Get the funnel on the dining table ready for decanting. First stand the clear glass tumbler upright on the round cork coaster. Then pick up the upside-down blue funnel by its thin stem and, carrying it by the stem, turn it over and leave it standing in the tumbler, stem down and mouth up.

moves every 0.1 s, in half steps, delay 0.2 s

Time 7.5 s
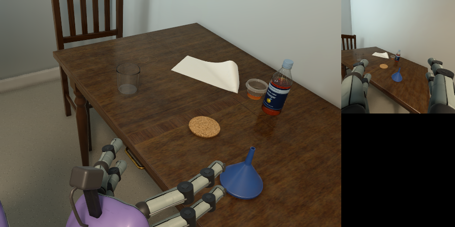C538 R511576321548507587585473455126t518426647i518574647m482574647r482426647e441506298

hold
R504502510t500506500i500495500m500495500r500505500
R508506526t500510500
R515510548496500504500t500504500i500496500m500496500r500504500
R523514568492500506500t500502500i500496500m500496500r500504500
R526518586486502512500t500501500i500496500m500496500r500504500
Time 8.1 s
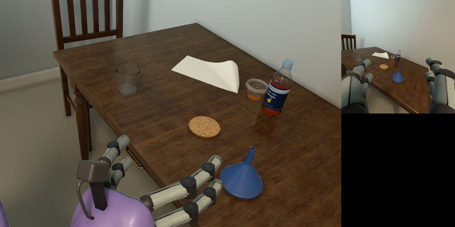C538 R512577325548507587585474455119t518434647i518569647m482569647r482431647e441506299

R528518595478502518500
R524518600472502519500t500501501i500496501m500496501r500504501
R522518600470502521500t500510502i500483503m500483503r500517503
R518516600470504523500t500501500i500498500m500498500r500502500
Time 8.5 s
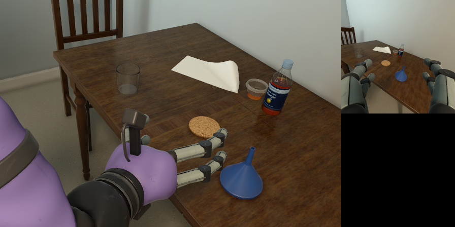C538 R518582344547524585588477458113t518435647i518564647m482564647r482436647e439504308

R514516600470504523500t500508501i500488501m500488501r500512501
R510516602470502523500t500496499i500509498m500509498r500491498
R508518604470502523500t500496498i500508498m500508498r500492498
R502518602470502521500
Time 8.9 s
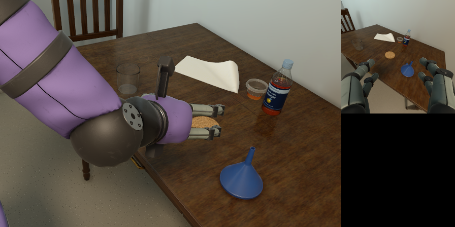C538 R522587366542550576591483461096t518442648i518554649m482554649r482446649e433501319

R496516600470504521500t500498499
R492514596472504521500
R488512592474502520500
R484514590474502520500
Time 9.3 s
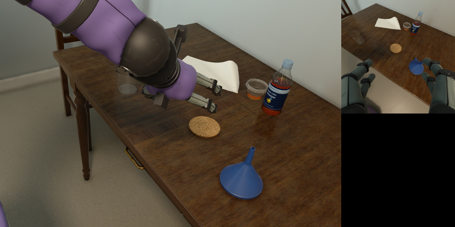C538 R521591388532572561592490463111t518436646i518563647m482563647r482437647e435501324

R478516596474504522500
R474518598474504522500
R468518597478504516500
R460518597484502512500
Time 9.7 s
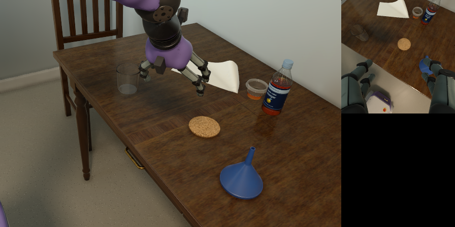C538 R517595409520587545593497463112t518436646i518564647m482564647r482436647e445504331

R454518597492502506500
R452518593
R446516589500500500500
R442518589
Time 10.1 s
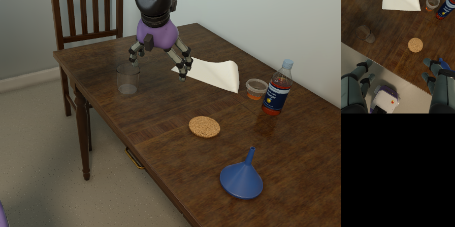C538 R510599428515592535592500462112t518436646i518564647m482564647r482436647e452509346

R442520587
R440520587
R442526585
R446534585
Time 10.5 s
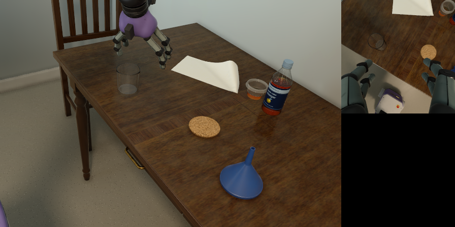C538 R498603447514593535592500462112t518436646i518564647m482564647r482436647e451514358

R454544583
R463556579
R475566568
R487568556
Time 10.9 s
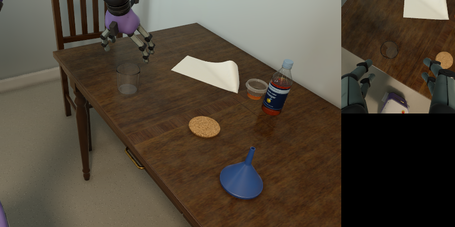C538 R485612468514593535592500462112t518436646i518564647m482564647r482436647e449521373

R497558538
R502542522
R502520508
hold
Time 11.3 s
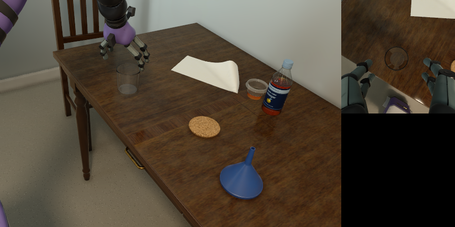C538 R483626479514593535592500462112t518436646i518564647m482564647r482436647e450532385

hold
hold
hold
R500512502t500503500i500499500m500499500r500501500
R498528504t500508500i500495500m500495500r500505500
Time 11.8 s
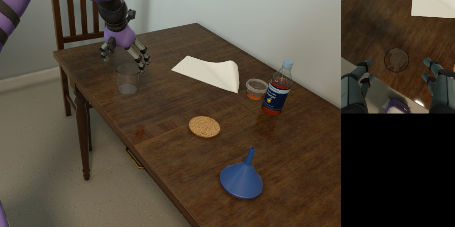C538 R483627480515592535592500462112t518436646i518564647m482564647r482436647e450533387

R498542510t500506500
R500550514i500495500m500495500r500505500
R504556516i500495500m500495500r500505500
R506552518t500501500i500495500m500495500r500505500
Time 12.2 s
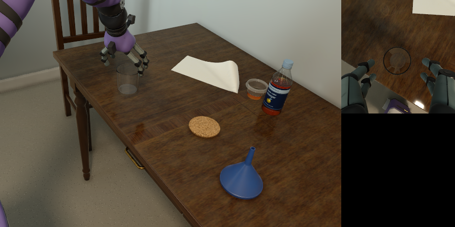C538 R482633481515592535592500462102t518442646i518560647m482560647r482440647e450536389

R506542516t500502500i500495500m500495500r500505500
R506532512t500503500i500495500m500495500r500505500
R504516506t500503500i500495500m500495500r500505500
Rt500503500i500495500m500495500r500505500
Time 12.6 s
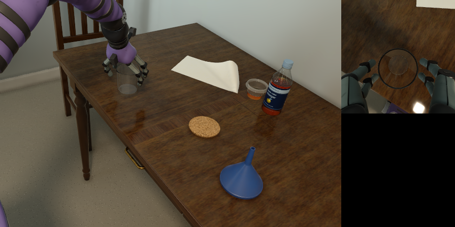C538 R484644485515593535592500462095t518444647i518554647m482554647r482446647e452544394

R500498500500498500500t500504500i500495500m500495500r500505500
Rt500504500i500495500m500495500r500505500
Rt500504500i500495500m500495500r500505500
Rt500504500i500495500m500495500r500505500
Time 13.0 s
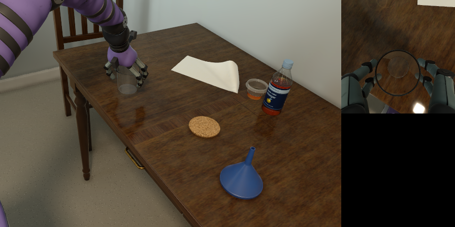C538 R484646486514593535593500462085t518448646i518548647m482548647r482452647e452546395

Rt500504500i500495500m500495500r500505500
Rt500504500i500495500m500495500r500505500
Rt500504500i500495500m500495500r500505500
Rt500504500i500499500m500495500r500501500
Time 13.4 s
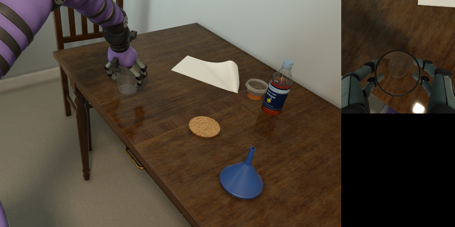C538 R484646486514593535593500463073t518453646i518543646m482543646r482457646e453546395

Rt500505500m500499500
Rt500501500i500499500m500499500r500501500
Rt500507500i500488499m500489499r500513499
R500498498t500514498i500478496m500478496r500523496
Rt500519497i500472494m500472494r500528494
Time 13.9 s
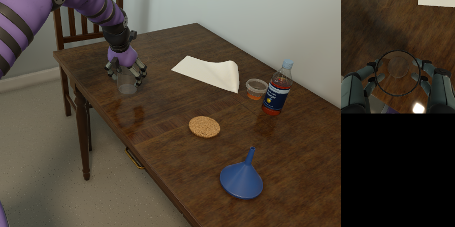C538 R484646486514593535593500463067t518458647i518541647m482540647r482459647e453546395

hold
hold
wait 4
R500484500
R502470498
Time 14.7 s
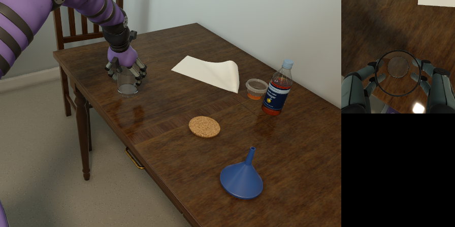C538 R484646485514593535593500463063t519460646i518539646m482538647r482461646e453546395

R514454492500502500500
R528448481e517474472
R549450469500506500500
R567460457500512500500
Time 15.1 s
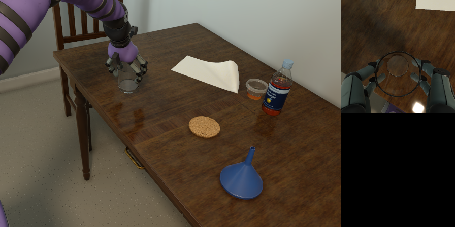C538 R485641485514593535593500462062t519461646i518539646m482537647r482461646e453544393

R577472451500516500500
R583484448500518500500
R585490448500520500500
R585494448500520500500
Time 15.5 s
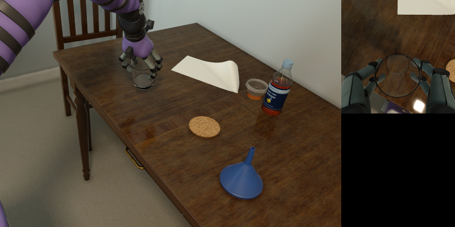C538 R499633476517593533589500455061t519461646i518538646m482537647r482461646e458538386

R585496448500520500500
R585496448500520500500
R585498448500520500500
R583498448500518498500
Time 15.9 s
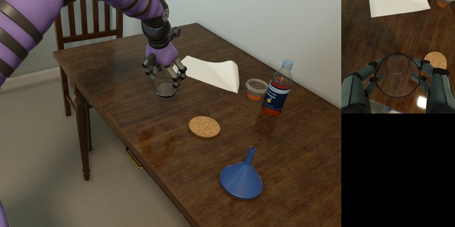C538 R515631466521593531583500444061t519461646i518538646m482537647r482461646e464538382

R581502449500518498500e538514479
R579510451500516500500e540520479
R567520459500510500500
R549526469
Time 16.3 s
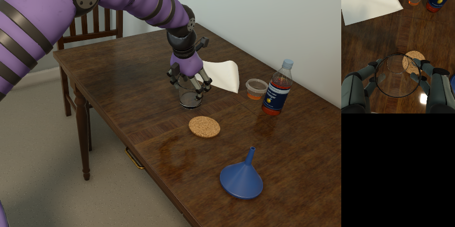C538 R536632453526593527572500431061t519461646i518538646m482537647r482461646e472540377

R528528483502502500500
R514524492
R502514498
R498502498500500498500
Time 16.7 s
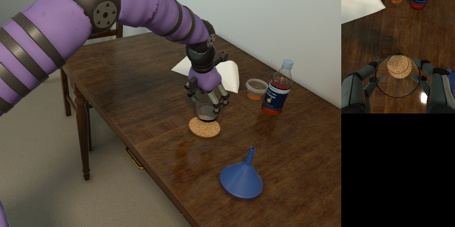C538 R548638446527593526569500427061t519461646i518538646m482537647r482461646e478545375

hold
hold
R502500498496500504500
R502502496490500508500
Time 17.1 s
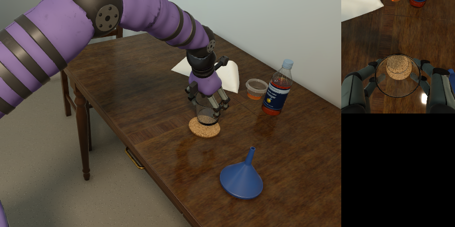C538 R548640446528592526569500427061t519461646i518538646m482537647r482461646e479546375

R502504498488500512500
R504506500486500514500
R506508502484500514500
R504508504486500512500
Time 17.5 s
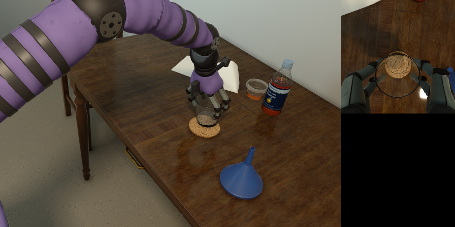C538 R548641445522595521569500427061t519461646i518538646m482537647r482461646e480550377

R502508502490500510500
R502510500494500506500
R500510500
R498508498t499515497i501475494m501474493r501527494
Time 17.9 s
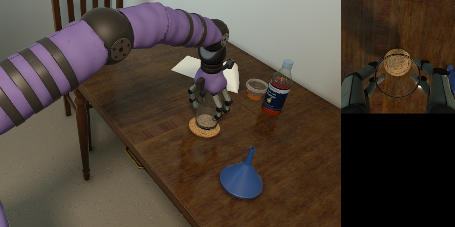C538 R549643445513599510569498427061t519461646i518538646m482537647r482461646e483563381

R500504498i501475494m501474493r501527494
Ri501475494m501474493r501526494
Ri501475495m501475494r501526495
Ri501475495m501475494r501526495
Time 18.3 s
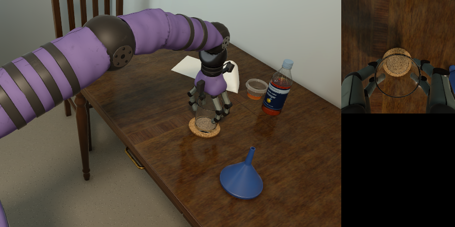C538 R549645445512599509569498427061t519461646i518537646m482537646r482461646e484565382

Rt499512498i501481496m501481496r501520496
Rt500504499i500493499m500493499r500507499
Rt500499500i500501500m500501500r500499500
R498500500t500499500i500501500m500501500r500499500
Rt500499500i500502500m500502500r500499500
Rt500498500i500502500m500502500r500498500
Rt500495500i500506500m500507500r500495500
Rt500489500i500513500m500513500r500490500
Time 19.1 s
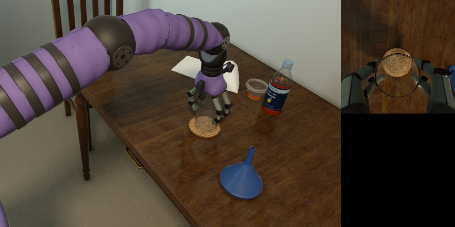C538 R549645445513599510569498427066t519459646i518540647m482539647r482459646e484565382

Rt499486500i500516500m500516500r500486500
Rt499489500m500512500r500488500
hold
hold
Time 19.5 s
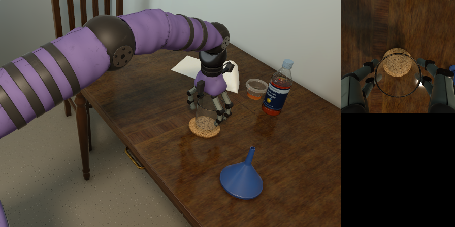C538 R549645445513599510569498427088t519448646i518552647m482551647r482449647e484565382

hold
hold
R500496500
R500482500
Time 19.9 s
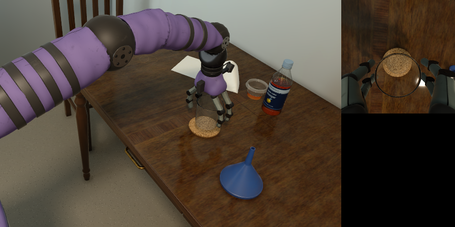C538 R549645445513599510569498427100t518442646i518558647m482557647r482443647e484565382

R500466498
R498442496
R496424494502500498500
R496410486506500492500
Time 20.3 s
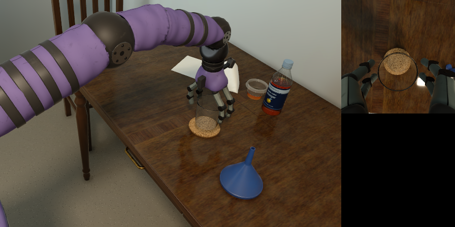C538 R549640445513599510569498427100t518442646i518558647m482557647r482443647e483564382

R496408474514500484500
R497420462520500478500
R497440452522500476500
R499458444522502474500
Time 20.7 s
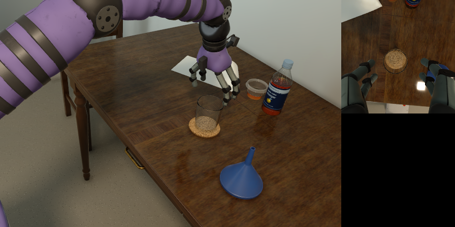C538 R549621442521596517569498427100t518442646i518558647m482557647r482443647e479547376

R499472438524502474500
R499482434524500474500
R501492432524500474500
R501498432525502472500
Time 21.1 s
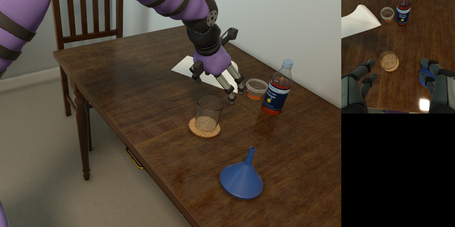C538 R549612429539586534568498426100t518442646i518558647m482557647r482443647e469525361

R501502430525502472500
R501506430524500474500
R503506430524500474500e517494436
R503504434525502472500e517500448
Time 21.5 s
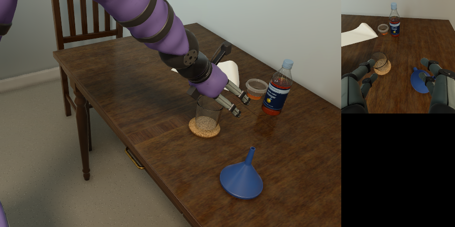C538 R550611415556568548567498425100t518442646i518558647m482557647r482443647e465516346

R501506438524500474500e525508454
R505512432524500474500e535518457
R503516434525500472500e547530461
R503524436525502472500
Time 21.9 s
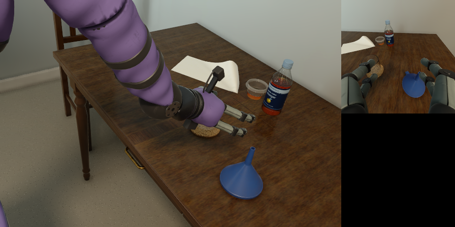C538 R551612400567546558566498425100t518442646i518558647m482557647r482443647e469516333

R505532440525502472500
R505546444525500472500
R503558450524500474500
R503572460520502478500
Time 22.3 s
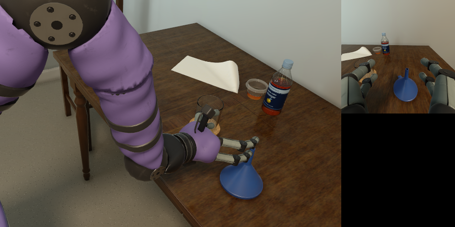C538 R552618387575521563565499424100t518442646i518558647m482557647r482443647e482525325

R502580474516502482500
R502572486508500490500
R500552494
R498526500
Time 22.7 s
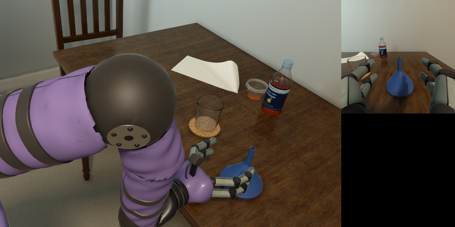C538 R552631379577502564564500423100t518442646i518558647m482557647r482443647e500549319

R500508500
hold
hold
R510506506t500507500i500494500m500495500r500506500
R518512512i500489500m500489500r500511500
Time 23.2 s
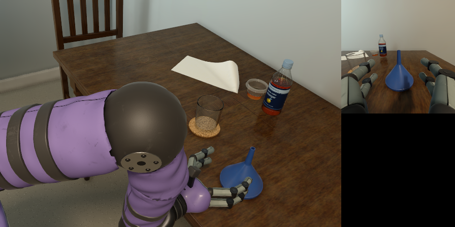C538 R552638379576500565565500424100t518442646i518558647m482557647r482443647e503557318

R526520518i500489500r500510500
R532524523502500500500t500507500i500495500m500495500r500505500
R536522527t500499501i500496500m500497500r500504500
R538520527t500508501i500483499m500483499r500517499
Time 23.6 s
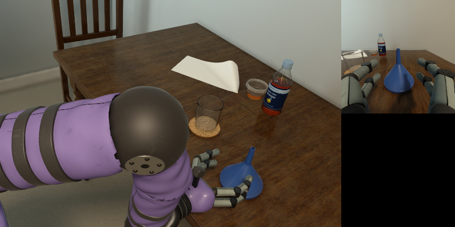C538 R556641381576501564564500424084t518448646i518549647m482549647r482451647e505560320

R535518529t501500500i500499500m500499500r500501500
R535516529t500504500i500498500m500497500r500502500
R528510523t500500499i500508500m500507500r500492500
R520506514
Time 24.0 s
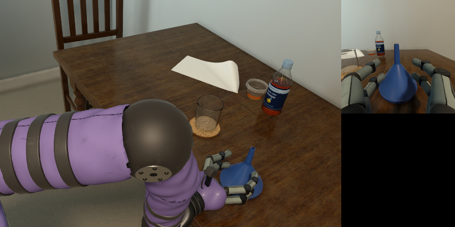C538 R564645387576500565565500424068t518454647i518538646m482539647r482462646e507566323

R510502508r500496500
hold
hold
hold
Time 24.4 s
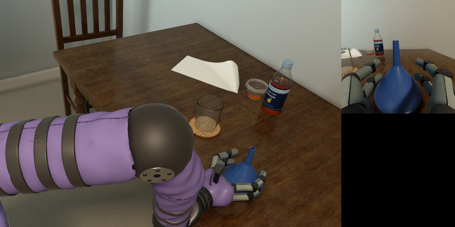C538 R568647391576500564564500424075t519454646i518545646m482545647r482455646e508569325

R500494500
R500488500500500498500
R500490500
hold
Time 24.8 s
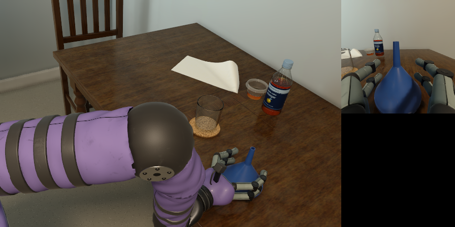C538 R568646391576500564564500424076t519454646i518546646m482545647r482454646e508568325

hold
Rt500511500i500490500m500510500r500491500
Rt500517501i500490501m500507501r500494501
Rt500517501i500489500m500514498r500486498
Rt500516500i500490500m500515497r500485497
